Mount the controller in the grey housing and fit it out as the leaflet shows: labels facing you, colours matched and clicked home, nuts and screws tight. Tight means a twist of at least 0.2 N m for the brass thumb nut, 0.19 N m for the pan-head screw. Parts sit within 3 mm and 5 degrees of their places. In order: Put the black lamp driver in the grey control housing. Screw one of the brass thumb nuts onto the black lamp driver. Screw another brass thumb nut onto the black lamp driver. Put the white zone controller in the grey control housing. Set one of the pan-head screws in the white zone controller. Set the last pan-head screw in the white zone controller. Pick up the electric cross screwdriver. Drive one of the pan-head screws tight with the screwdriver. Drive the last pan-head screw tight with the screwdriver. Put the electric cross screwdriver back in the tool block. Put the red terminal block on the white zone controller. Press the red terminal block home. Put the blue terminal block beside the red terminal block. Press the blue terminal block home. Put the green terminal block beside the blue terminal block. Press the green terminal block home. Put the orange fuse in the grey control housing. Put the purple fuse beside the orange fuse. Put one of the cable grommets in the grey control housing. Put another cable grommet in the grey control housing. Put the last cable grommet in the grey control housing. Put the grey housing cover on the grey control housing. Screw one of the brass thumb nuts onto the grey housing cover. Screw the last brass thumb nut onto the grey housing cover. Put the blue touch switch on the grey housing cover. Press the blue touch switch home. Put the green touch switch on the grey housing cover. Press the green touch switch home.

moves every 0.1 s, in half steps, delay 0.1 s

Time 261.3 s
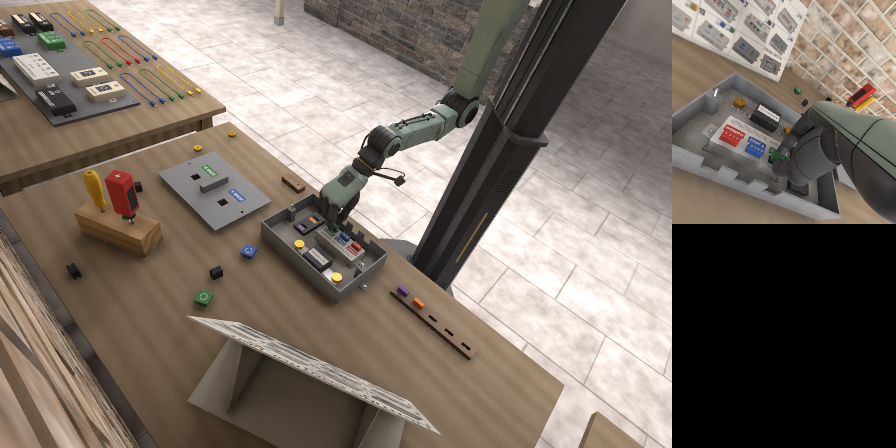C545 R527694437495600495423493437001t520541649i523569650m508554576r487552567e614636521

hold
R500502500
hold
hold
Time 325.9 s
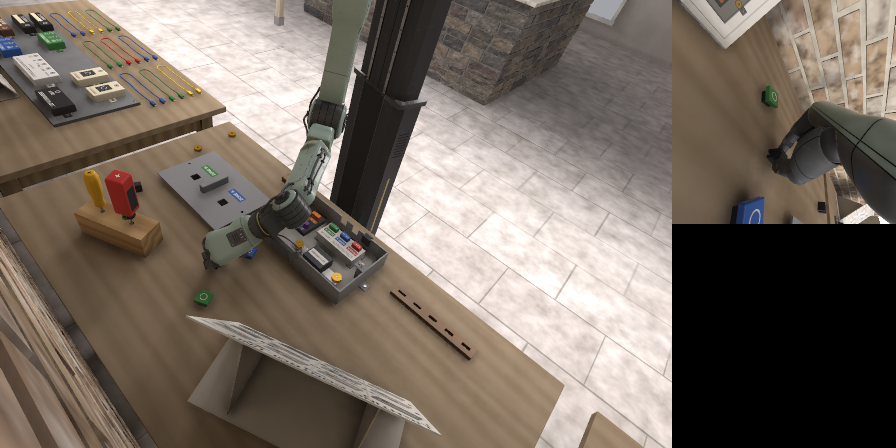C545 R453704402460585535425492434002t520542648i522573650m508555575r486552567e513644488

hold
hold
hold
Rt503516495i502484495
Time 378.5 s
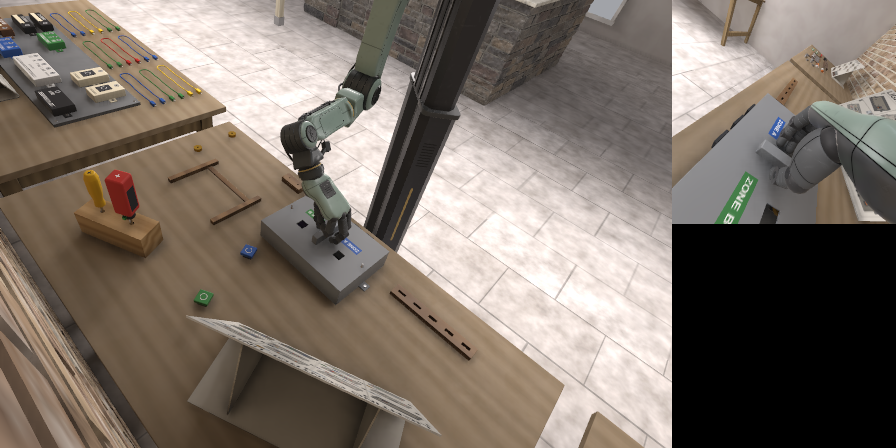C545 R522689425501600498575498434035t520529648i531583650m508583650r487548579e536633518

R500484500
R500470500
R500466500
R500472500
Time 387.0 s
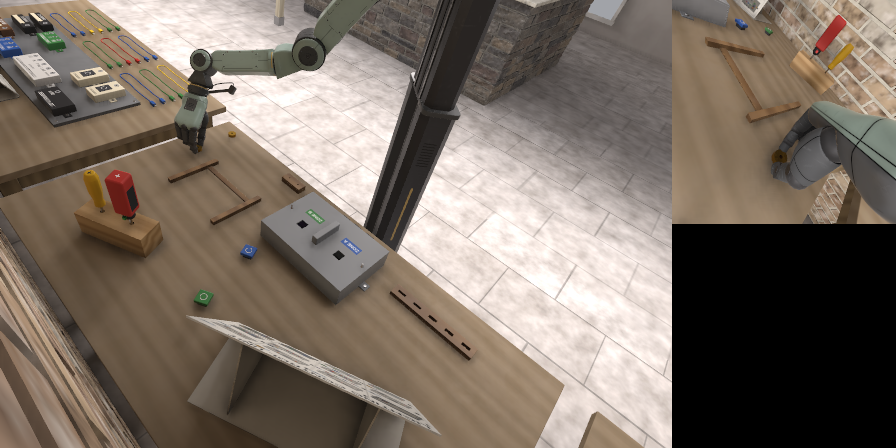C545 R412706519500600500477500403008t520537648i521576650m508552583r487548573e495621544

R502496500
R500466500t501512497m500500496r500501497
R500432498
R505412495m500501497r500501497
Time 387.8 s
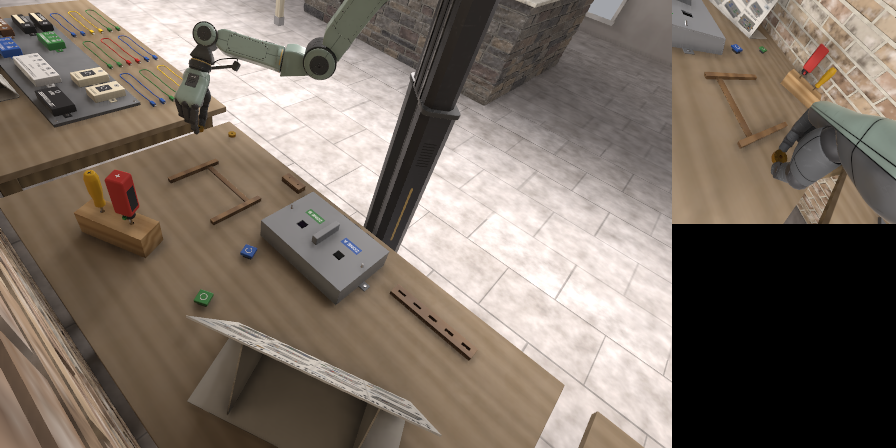C545 R417682514499600500477500403009t520537648i521576650m508553576r487550568e504626542

R578482432
R579492430
R579498430
R580500432
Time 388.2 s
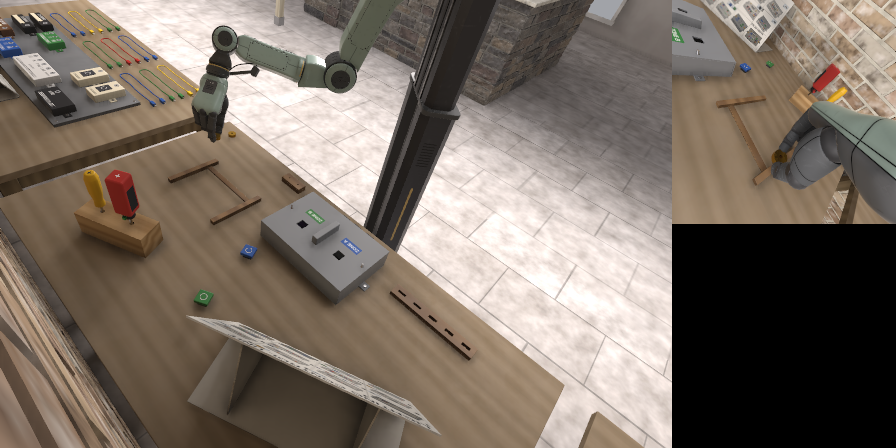C545 R434678499499600501477501403009t520537648i521576650m508554576r487552567e520632538

R580500432
R580500432
R580500432
R580500434
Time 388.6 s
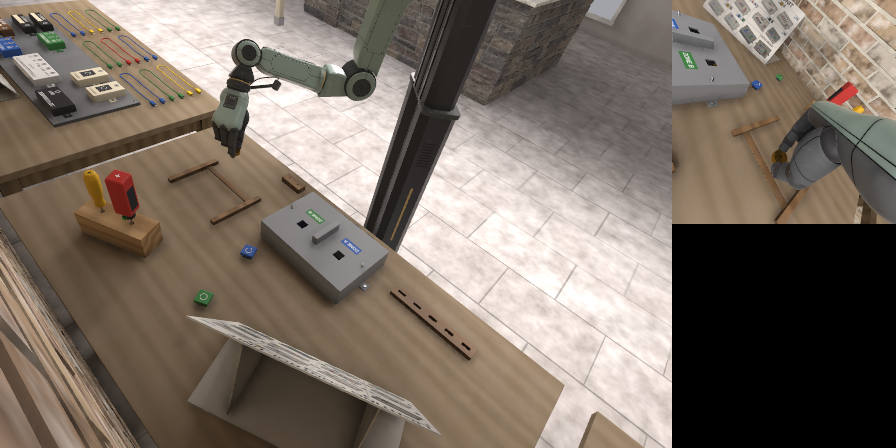C545 R452678484500600501477501403009t520537648i521576650m508554576r487552567e534635536

R580500432
R578500432
R578500432
R580500432
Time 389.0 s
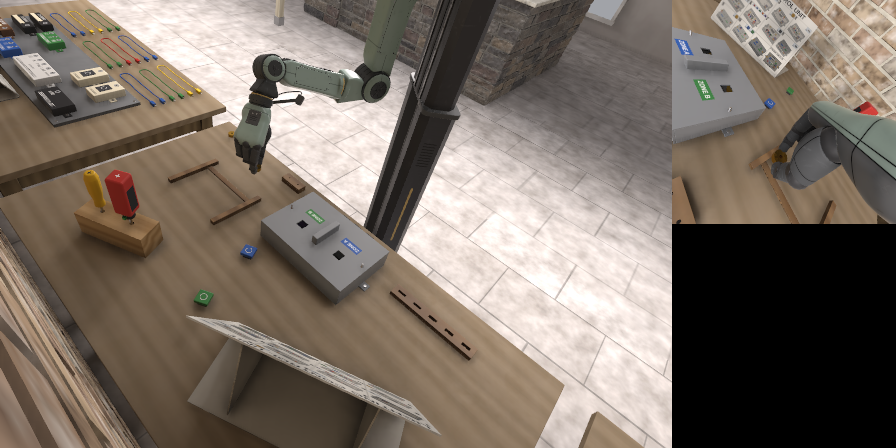C545 R469678468500600501477501403009t520537648i521576650m508554576r487552567e545636538

R580500432
R578500432
R578500432
R580500432
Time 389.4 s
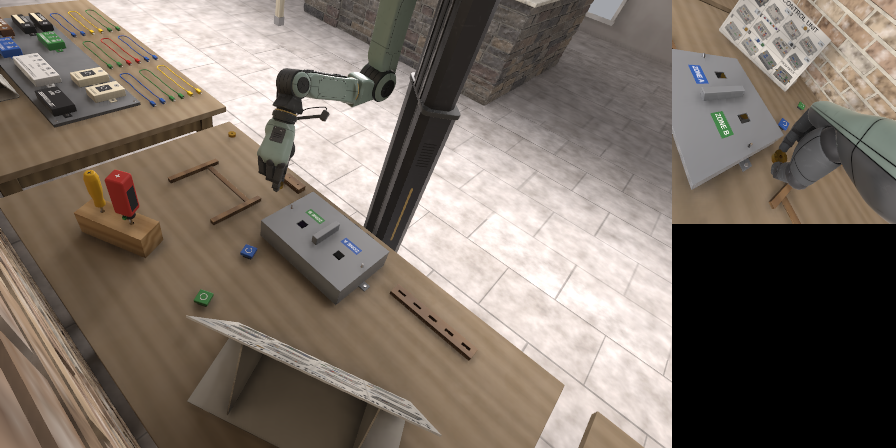C545 R487678453500600501477501403009t520537648i521576650m508554576r487552567e550636541

R580500432
R578500432
R578500432
R580498432
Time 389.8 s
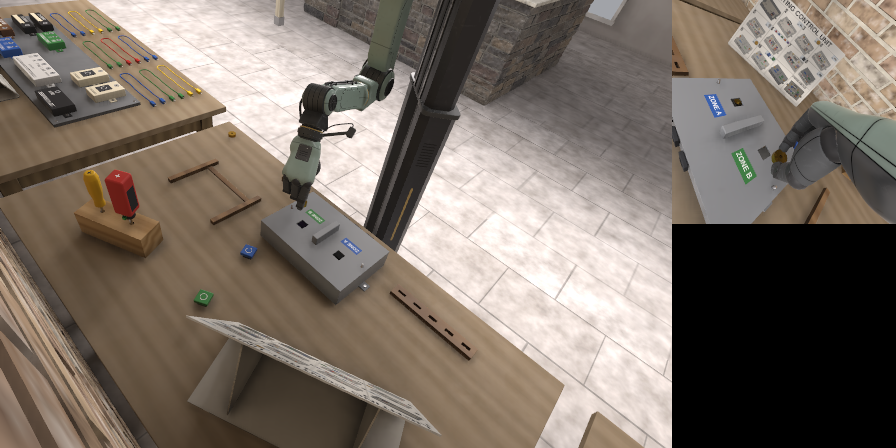C545 R505678438500600501477501403009t520537648i521576650m508554576r487552567e549636542

R579498430
R577500431
R577500431
R580502432
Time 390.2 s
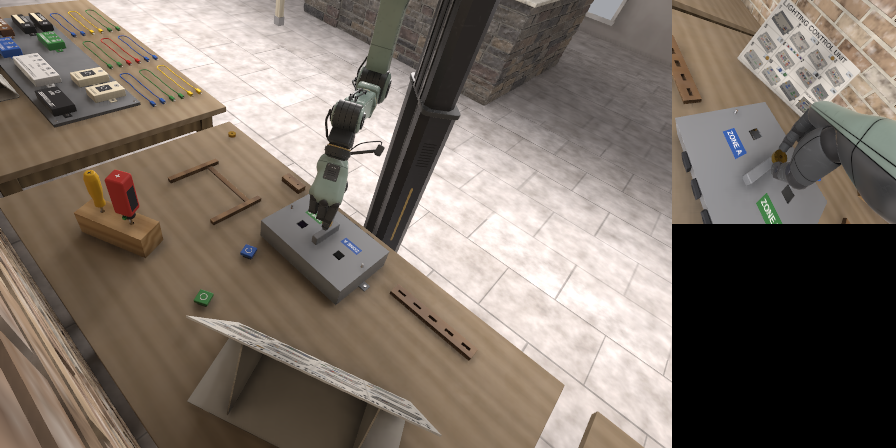C545 R522679422499600501477501403009t520537648i521576650m508554576r487552567e547636535

R578504432
R576510435
R569516440t502512497i501488496
R552526454
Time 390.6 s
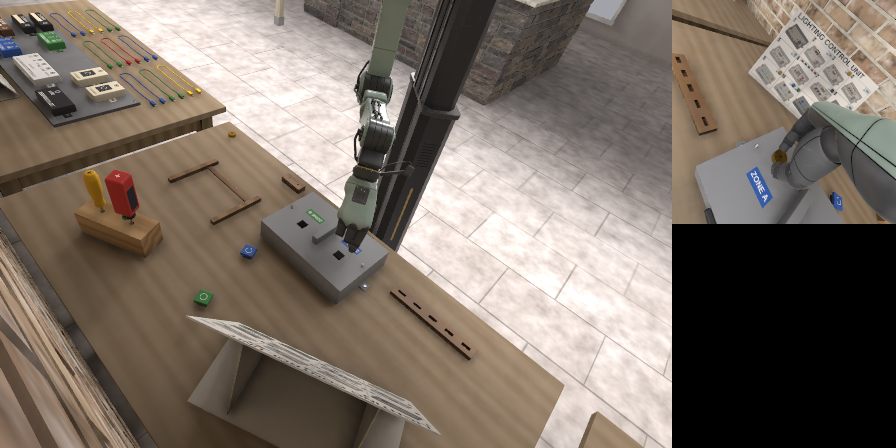C545 R539680407500600501477501403009t520537648i521576650m508554576r487552567e547635524

R531532473
R512522489
hold
hold
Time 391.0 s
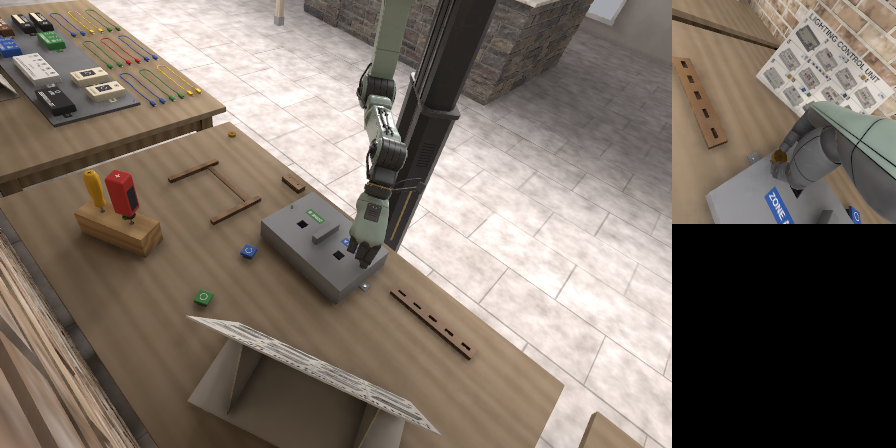C545 R545686402500600501477501403009t521537648i521575650m508554576r487552567e548634518

hold
R500500500
hold
hold
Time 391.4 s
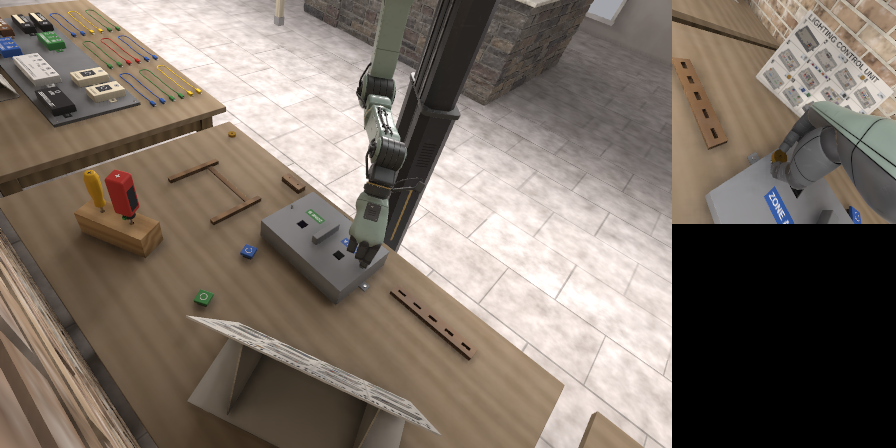C545 R545686402500600500477500403009t521537648i521575650m508554576r487552567e548634518

R500500500
R500504500500500498500
R500508498
R500512498500500498500
R500512500
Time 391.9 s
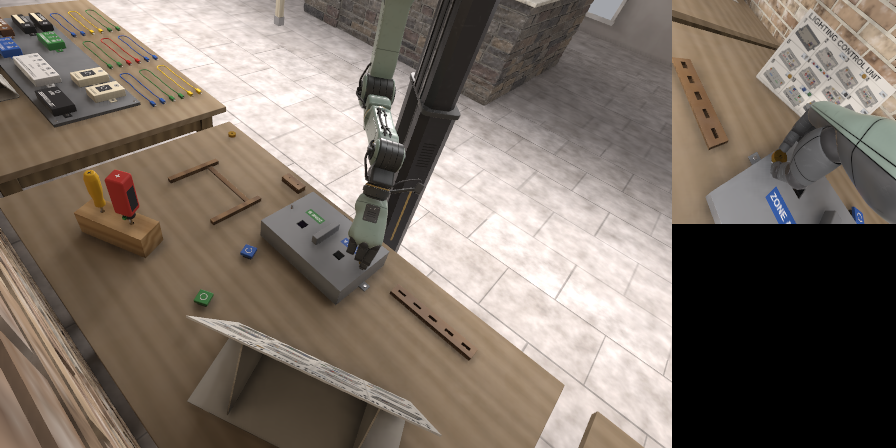C545 R545687402501600500477500403009t521537648i521575650m508554576r487552567e548634518

R500510500
R500510500
R500510500
R500510500
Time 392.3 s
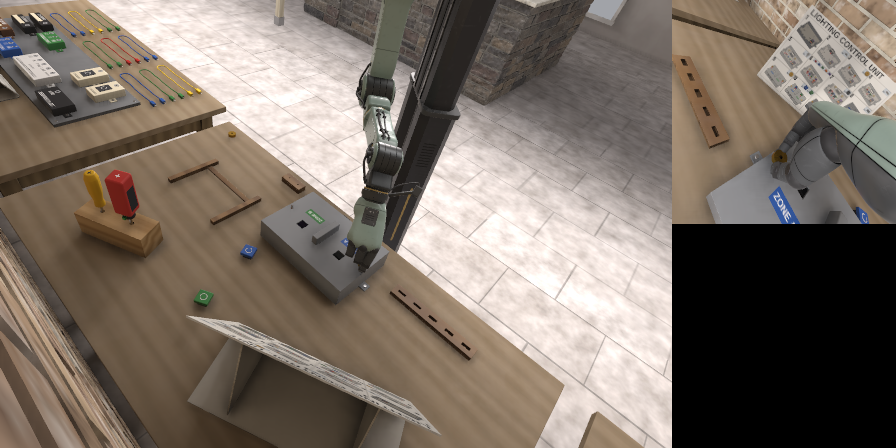C545 R545689402501600500477500403009t521536648i521575650m508554576r487552567e548634518

R500500500
hold
hold
hold
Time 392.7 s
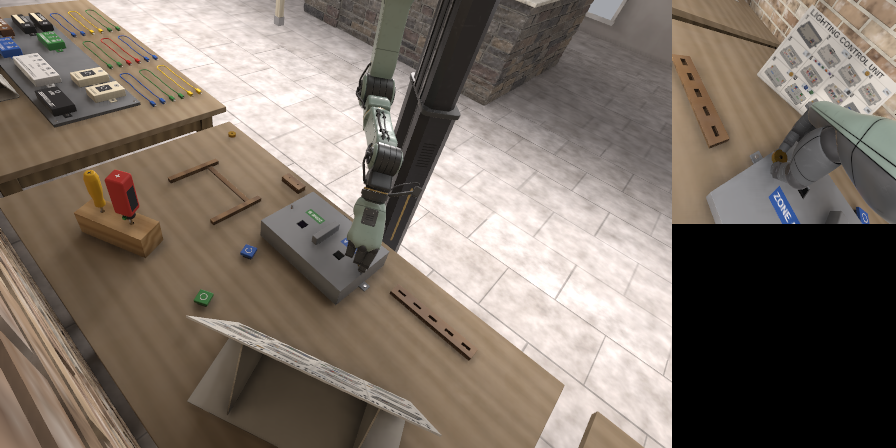C545 R545689402501600500477500403009t521536648i521575650m508554576r487552567e548634518

hold
hold
Rt500510497i501490497
R502500500502500500500t500504499i500496499
R502500500506500499500t500499500i500501500
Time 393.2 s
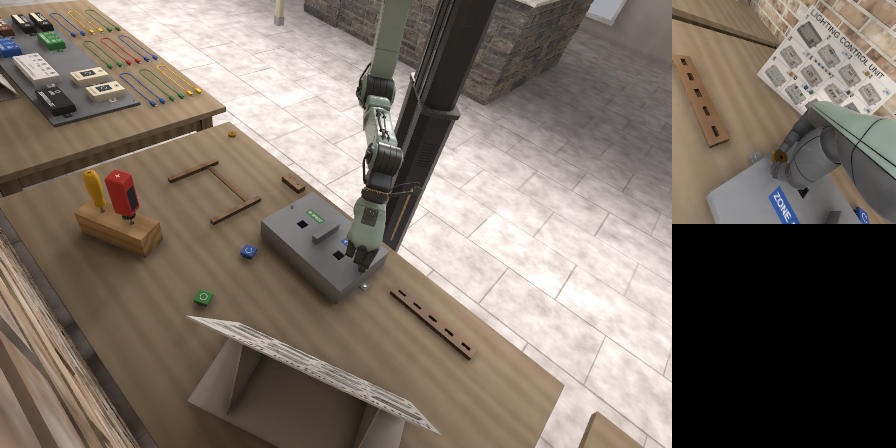C545 R545689402501600500477501403009t520536648i521575650m508554576r487552567e548634518

R502502500510500498500
R504500501512500498500
R505498503512500499500t501499500i500500499
R503498505514498499500t500497500i500501500
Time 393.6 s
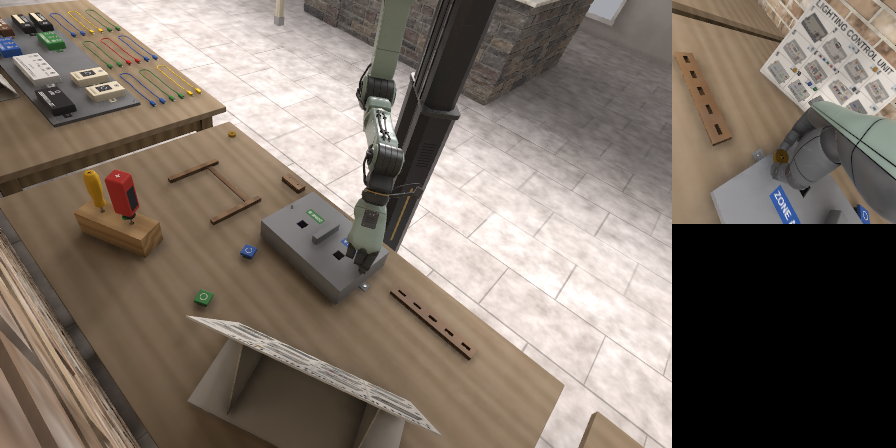C545 R546689402503600507477508403012t520535648i520578650m508554576r487552567e548633515

R501496506514498497500t500493500i499504500m500500502r500499502
R501496506510500498500t499491500i499508500m500498508r500498506
R502496508508500498500t499489500i499511499m500498509
R502496508t500488500i500514499m500499509r500499506
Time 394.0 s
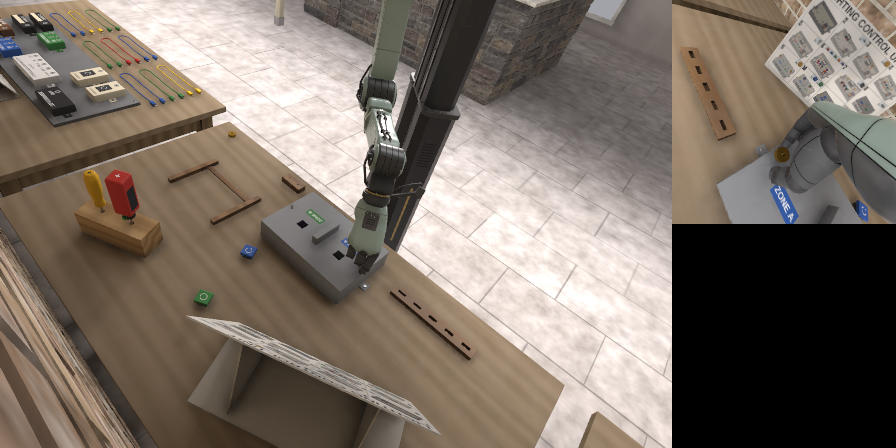C545 R546689404504599516478517404023t520528648i519587650m508553581r487551571e548632511

R498496511t500488500i500514499m500500506r500499506
R489498525t500491500i500507500m500500504r500499506
R482498541i500501500r500499504
R492498551i500498501m500500501r500499502
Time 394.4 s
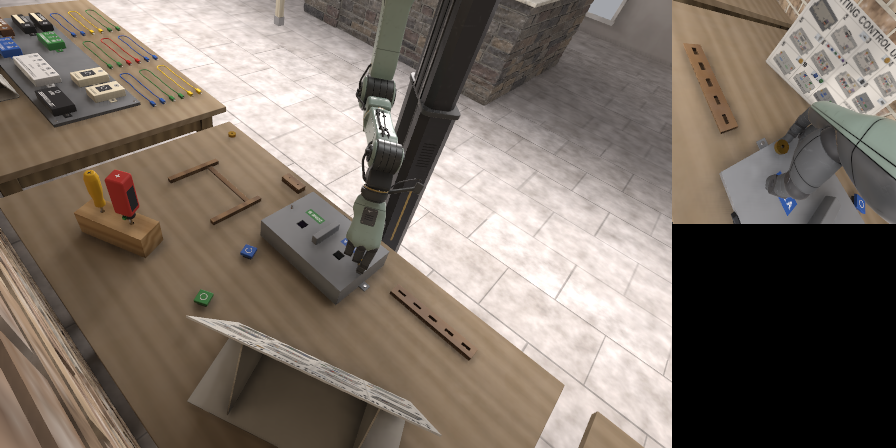C545 R545688408504598517478518404043t520515648i519601649m508552588r487549578e548632513

R509500551i501496501
R524502536i502492501
R538502515i503490501m500500501
R545502489i503494500
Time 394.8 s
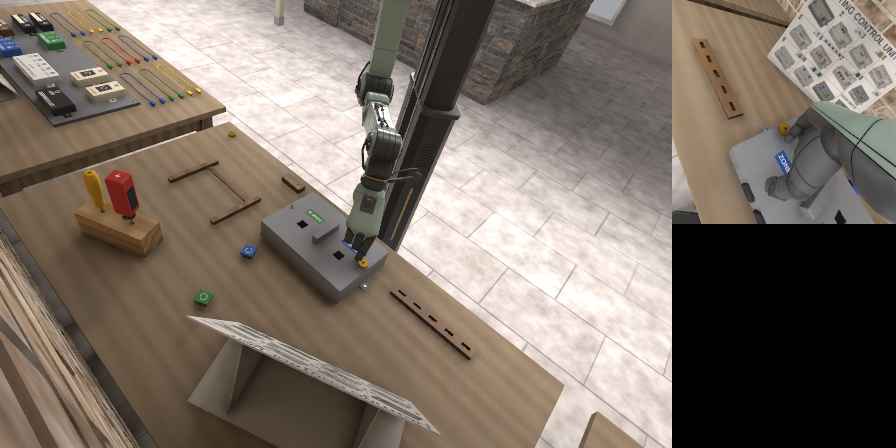C545 R546688417504599517477517404042t520513648i518598650m508552589r487548579e548634522

R536502466
R514500452i501502500
R494500450500500500500i500505500
R475500470i500504500
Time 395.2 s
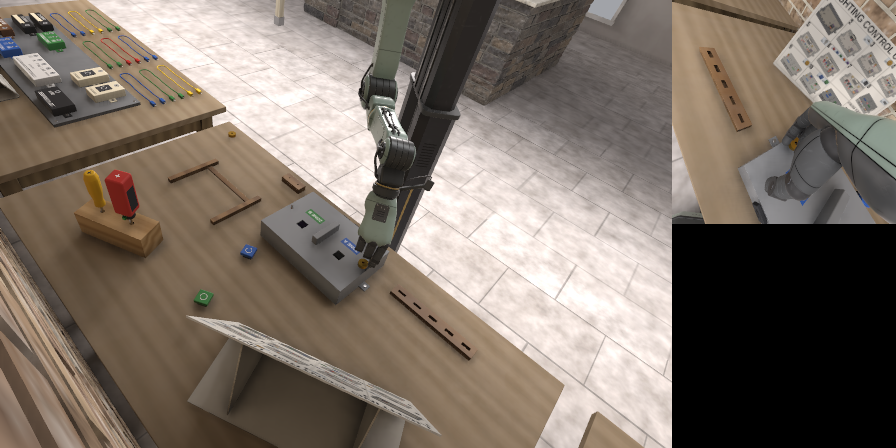C545 R552688409504598517478518404040t520513648i521594650m508552590r487548579e549633517

R464498495i499505500
R464500514i499503500
R469500527i498500500
R486502542i498497500
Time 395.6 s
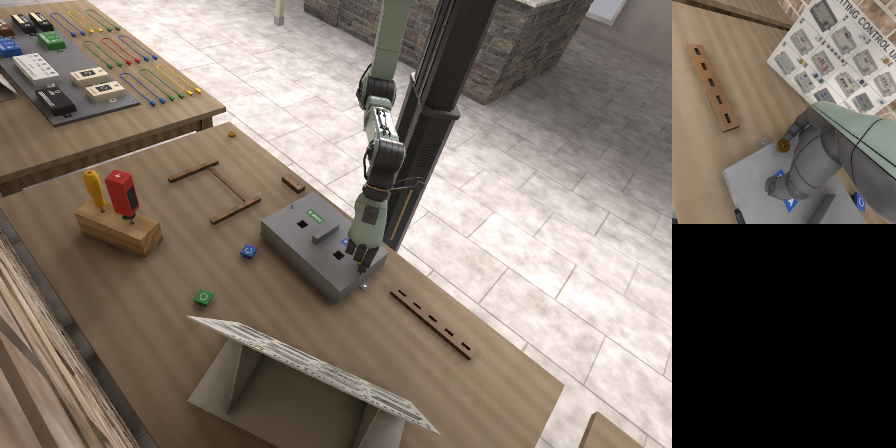C545 R545688408504598517478517404045t520514648i521603650m508552590r487548579e548633514

R506502550i499494500
R524502538i500491500
R538500516i502490500
R545500491i502492500
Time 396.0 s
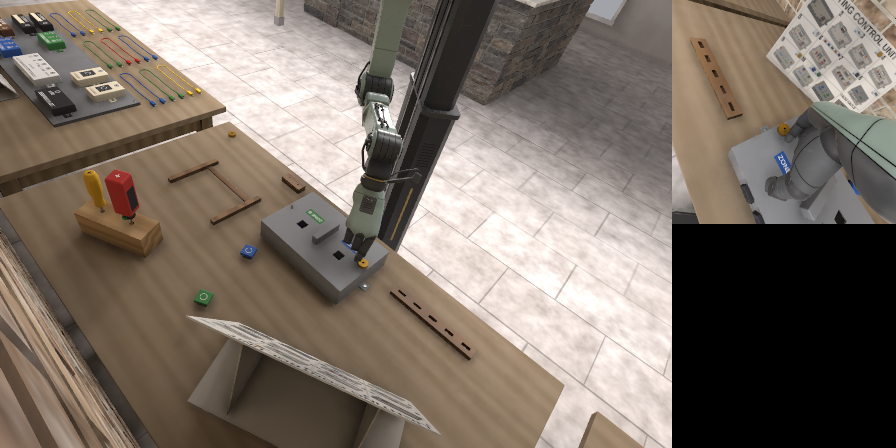C545 R546688416504599516476517404043t519513648i518599650m508552590r487548579e548634522

R536502468
R515502454i501502501
R494502452i501506501
R475500468i500508501
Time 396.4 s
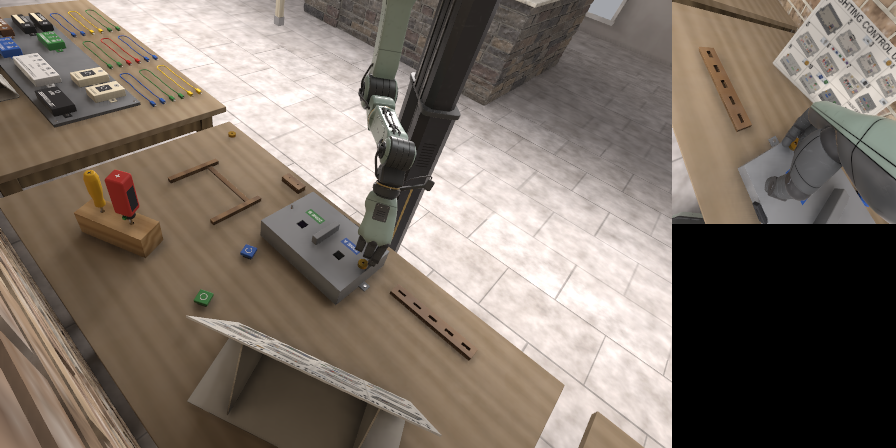C545 R552688410504598517477517404039t520513648i521590650m508552590r487548579e549633517

R464500493i499508500
R462500514i498506500
R469500527i498502500
R486500542
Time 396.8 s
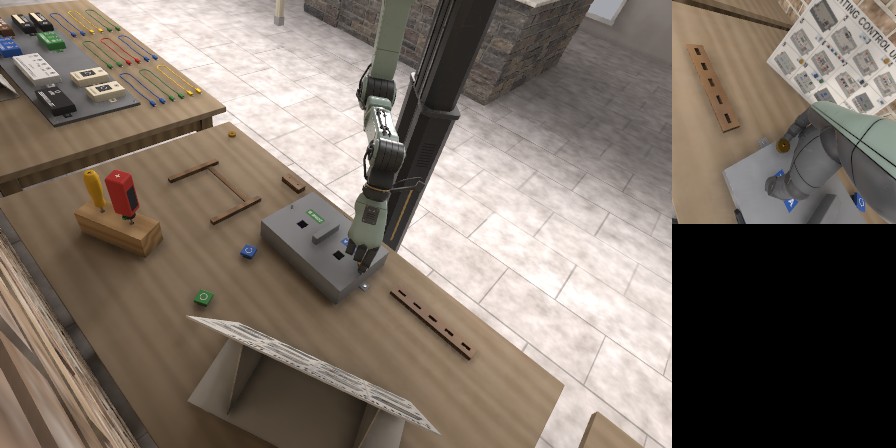C545 R545688408504598517478517404045t520514648i520604650m508552590r487548579e548633514

R504502550i499495500
R522502538i501492500
R539502518i502489500
R545502492i503490500
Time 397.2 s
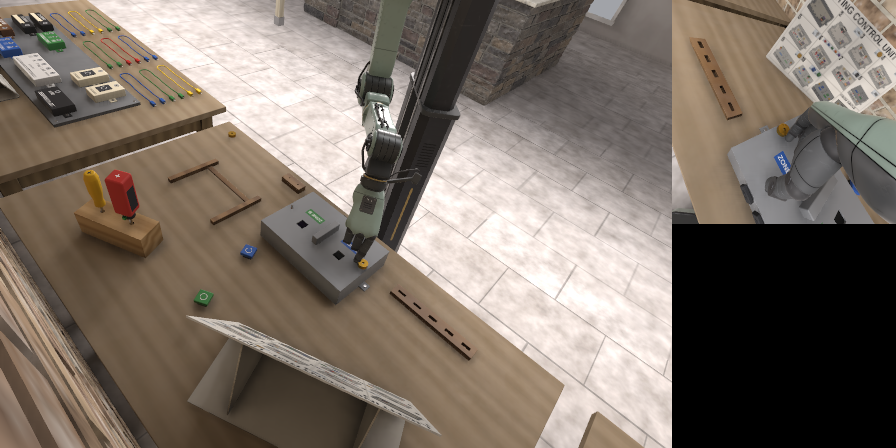C545 R546688416504599516476517404044t519513648i518601650m508552590r487548579e548634522

R538502467
R516502452
R494502450i501505500
R475500470i500506500
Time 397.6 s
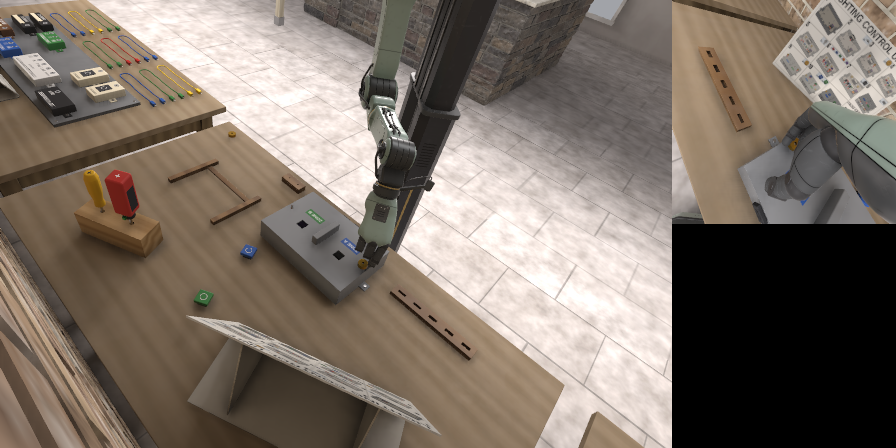C545 R552688409504598517477517404040t520513648i521592650m508552590r487548579e549633517

R468498494i499507500
R477498505
hold
Ri499499501
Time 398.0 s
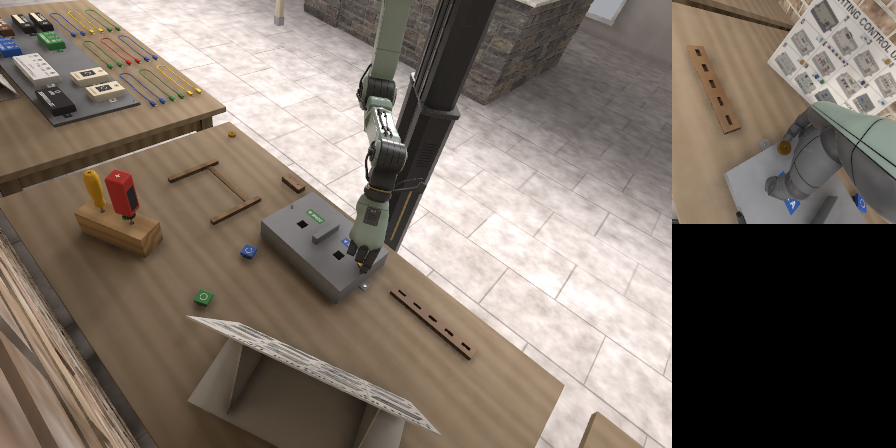C545 R547688407504598517478517404044t520514648i520602650m508552590r487548579e548632513

Ri499497501
R498500502
R486500513i499496500
R477500525i499495500
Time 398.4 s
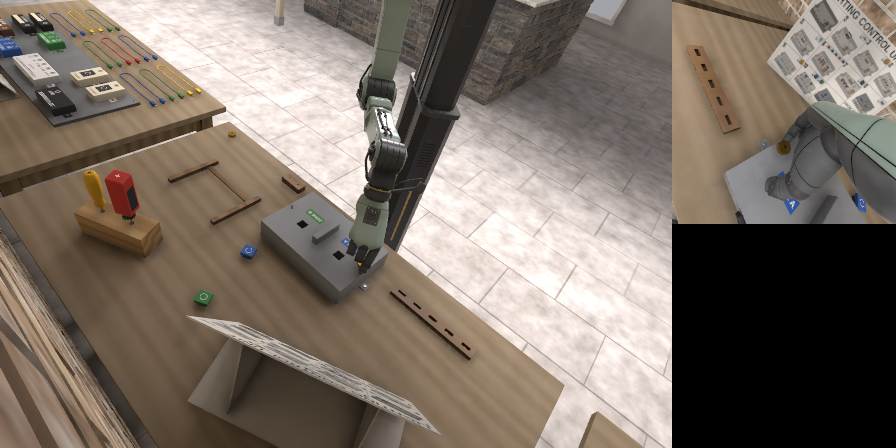C545 R547688407504598517478517404045t520513648i519602650m508552590r487548579e548633514

R488500541
R506500548i501493500
R526502535i502492500
R538500515i502492499
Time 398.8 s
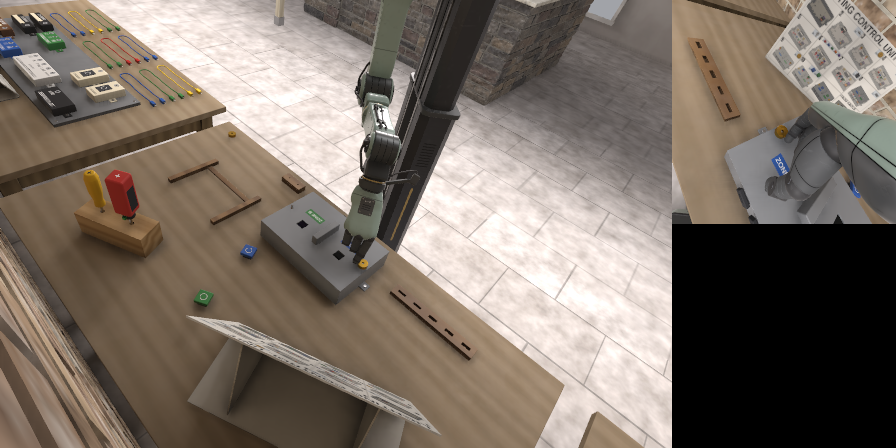C545 R545688415504599517477517404043t519513648i518600650m508552590r487548579e548634521

R541500489
R532502469i501501500
R513500454i500504500
R492500455i500507501
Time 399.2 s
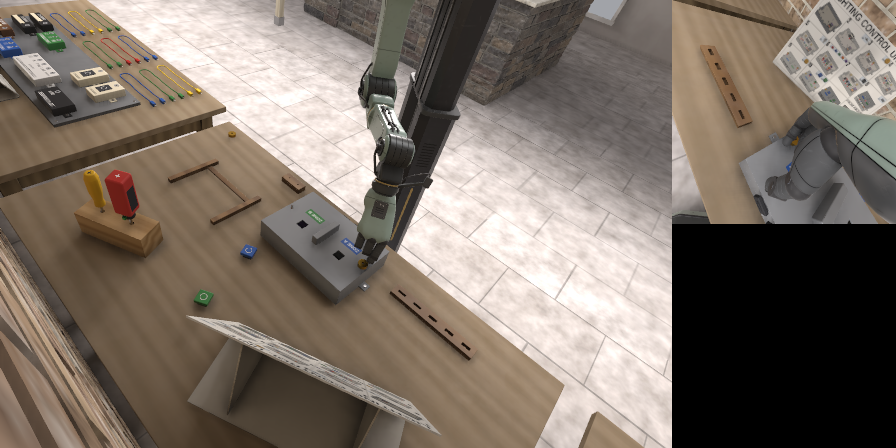C545 R552688412504598517477518404039t520513648i520592649m508552590r487548579e549634519

R473498471i499509501
R464498493i499508500
R462500514i499504500
R469500527
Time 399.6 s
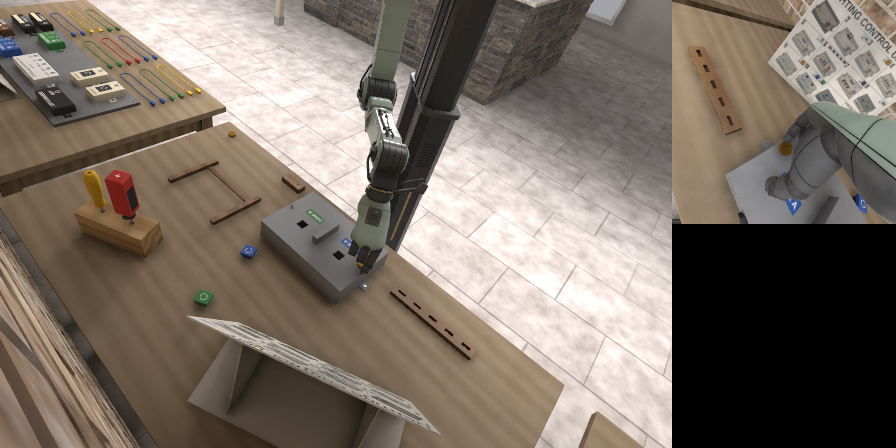C545 R547688407504598517478518404044t520514648i520602650m508552590r487548579e548632513

R488500539i500498500
R508500547i500495500
R526500535i501493500
R538502515i502491500
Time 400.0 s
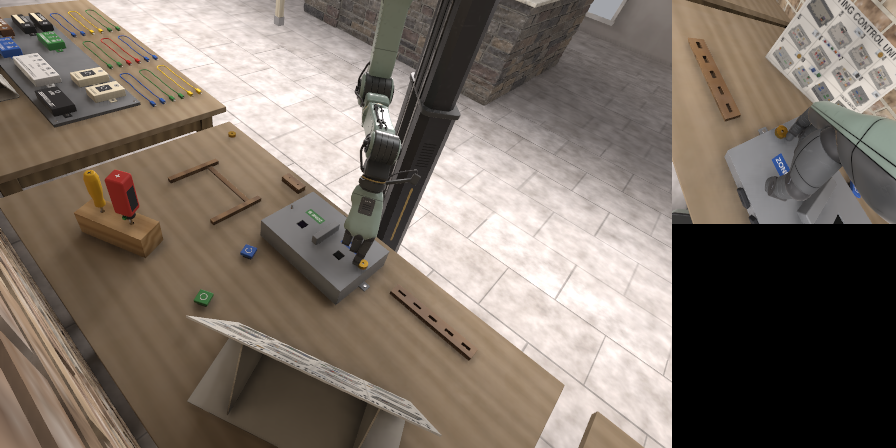C545 R545688415504599517477517404046t520513648i517605649m508552590r487548579e548634521

R543500489i503493500
R536502468
R516502452i502502501
R495500448
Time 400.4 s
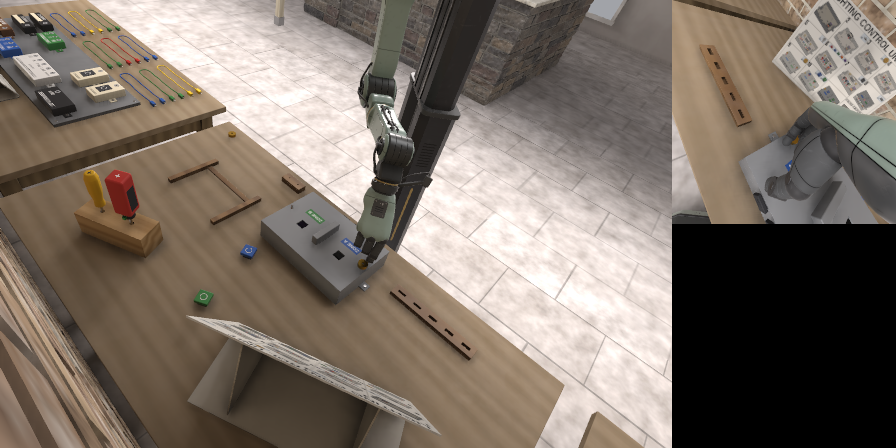C545 R552688413504598517477517404039t520513648i520592649m508552590r487548579e549634520

R475498468i500506501
R464498493i499505500
R464500514i498503500
R469500527
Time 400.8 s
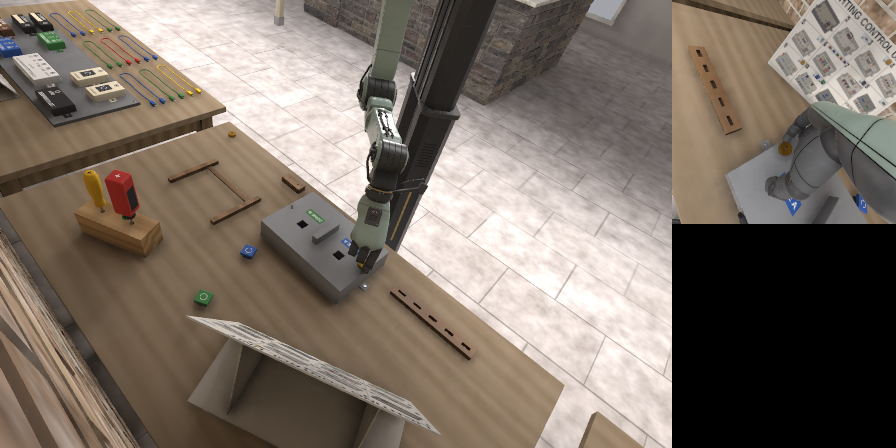C545 R547688407504598517478518404044t520514648i521601650m508552590r487548579e548633513

R484500542i498497500
R504500550i499495500
R526502537i500493500
R540500514i502492500
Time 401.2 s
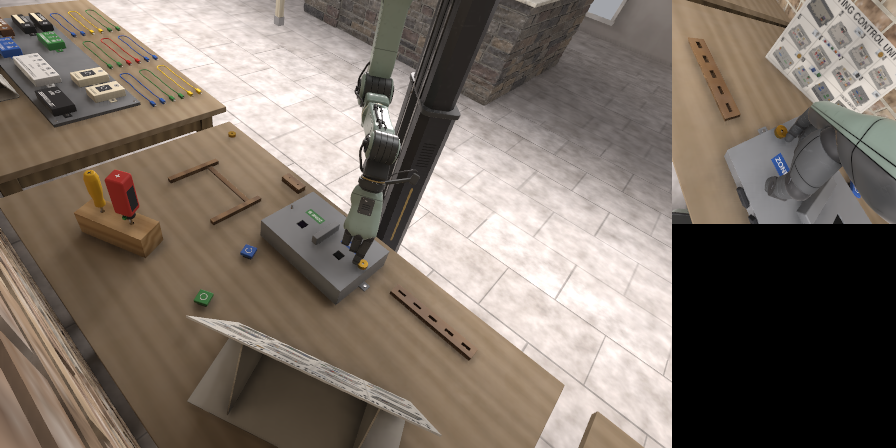C545 R544688416504599517477517404045t520513648i517603650m508552590r487548579e548634521

R545500489
R538502467i502499500
R517500454
R494500452i500504500
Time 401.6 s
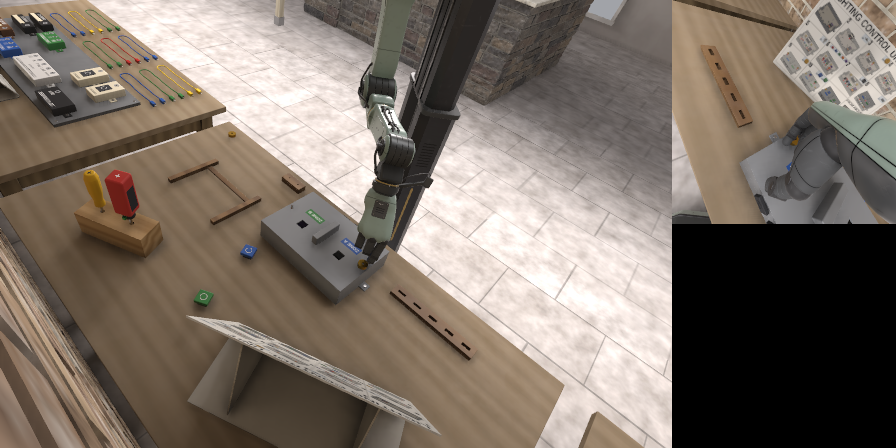C545 R553688412504598517477517404041t520513648i520595650m508552590r487548579e549634520

R473498471i499505500
R462498496
R463500516i499502500
R467500529
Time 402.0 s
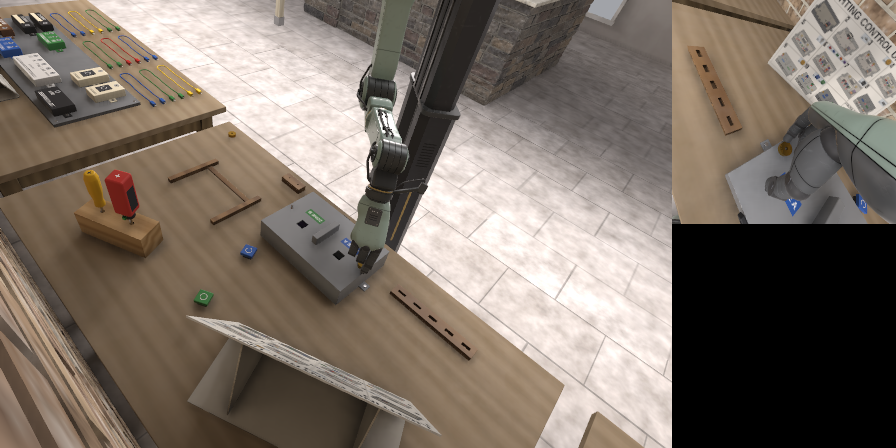C545 R547688407504598517478518404044t520514648i520601650m508552590r487548579e548632513

R484500542i499497500
R504502550i500494500
R526502537i501493500
R540500514i502493500
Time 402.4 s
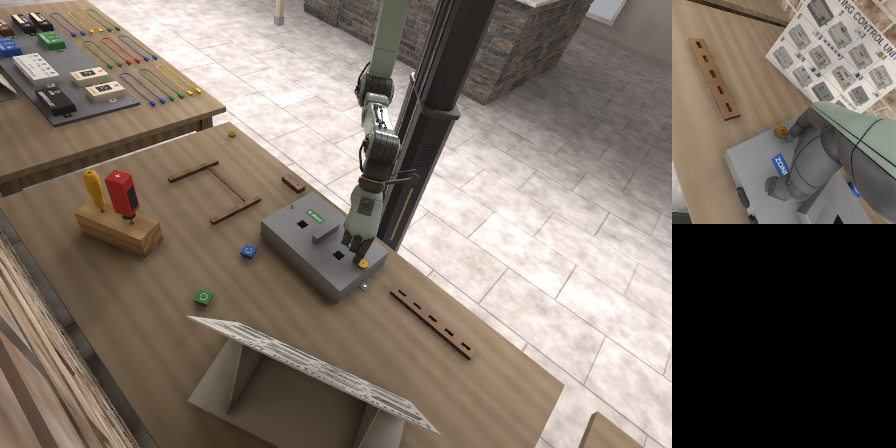C545 R544688416504599517477517404044t520513648i518601650m508552590r487548579e548634521

R545500489
R536502468
R515500454i501502500
R494500452i500504501
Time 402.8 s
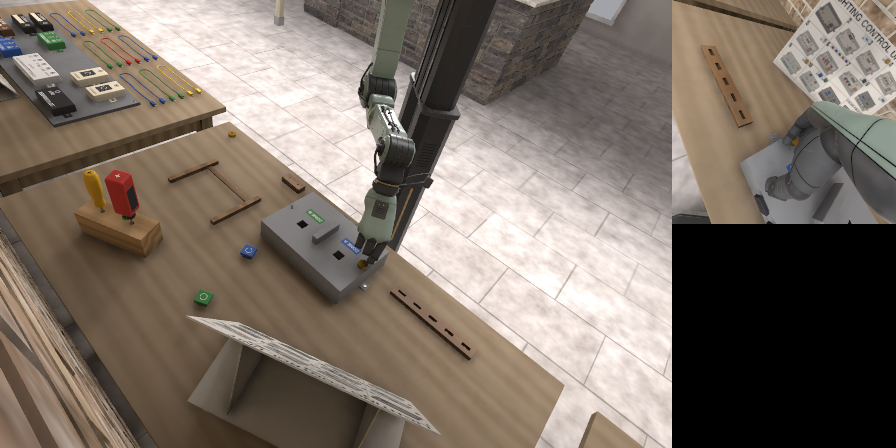C545 R553688412504598517477517404041t520513648i520594649m508552590r487548579e549634519

R474498473i500505501
R464498495i499503500
R476500503
R491500504
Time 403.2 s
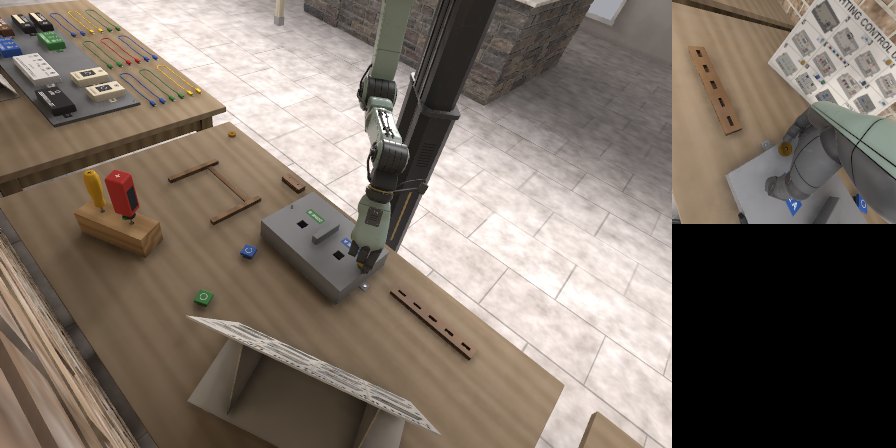C545 R547688407504598517477518404044t520514648i520601650m508552590r487548579e548632513

hold
Ri500497500
R499500504i500496500
R486500513i500495500
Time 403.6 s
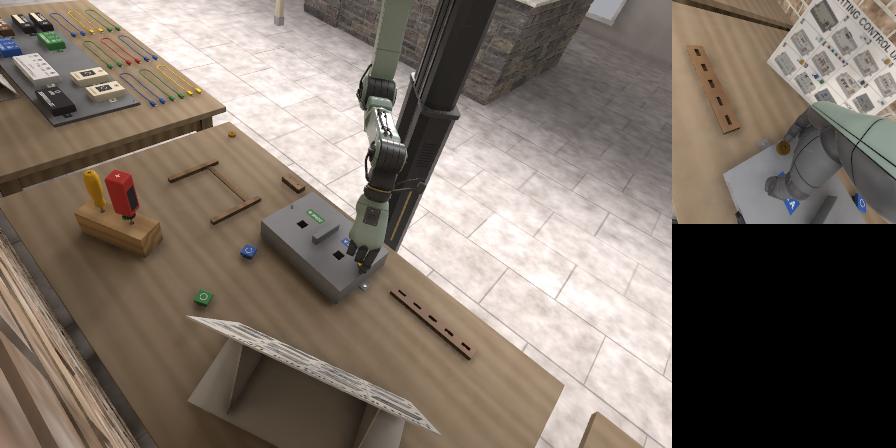C545 R547688407504598517478517404044t520513648i520601650m508552590r487548579e548633513

R475500526
R486500542i500494500
R506500550i500493500
R526500537i501492500
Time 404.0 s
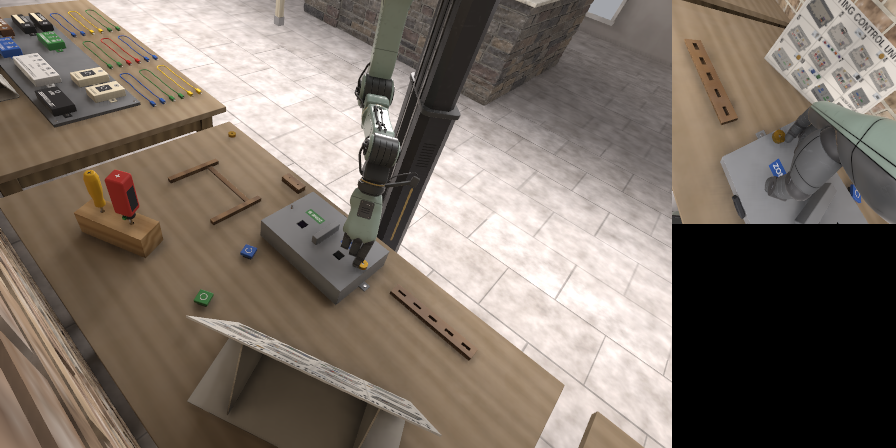C545 R544688413504599517477517404044t520513648i518602650m508552590r487548579e547634518

R540500514
R540500487i501501500
R534502468i500503500
R513500456i500504500
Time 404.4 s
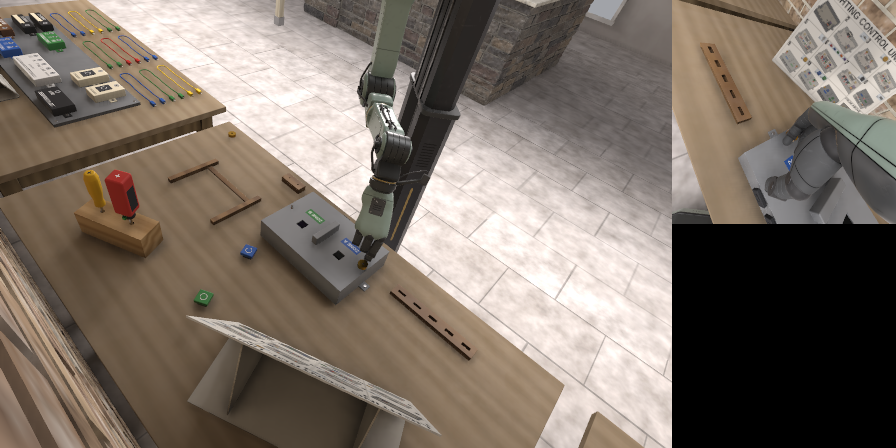C545 R552688414504599517477517404041t520513648i520594650m508552590r487548579e549634521

R492500455i500505500
R473498471
R462498496i499504500
R462500514i499500500
